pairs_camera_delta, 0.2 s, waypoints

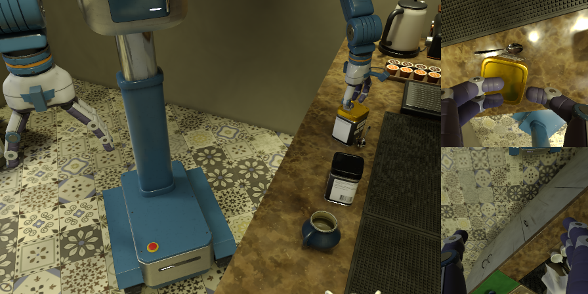R -260 3 604, 0 78 63, 94 -22 26, 126, tips 0 -75 146, 12 74 147, -12 74 147. L 401 -128 1110, 13 74 66, -65 56 -51, 26, tips 0 22 129, 12 -21 131, -12 -21 130. Camera 1547, 0 -78 -63

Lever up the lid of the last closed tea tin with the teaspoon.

R: position x=+0 y=+0 z=+0 rotation rx=+0.1 ry=+0.0 rz=+0.0 | L: position x=-4 y=-8 z=-9 rotation rx=+1.8 ry=+1.2 rz=-1.2 grip=+1 thumb thumb_x=+0 thumb_y=+0 thumb_z=+0 index index_x=+0 index_y=+0 index_z=+0 middle middle_x=+0 middle_y=+1 middle_z=+1
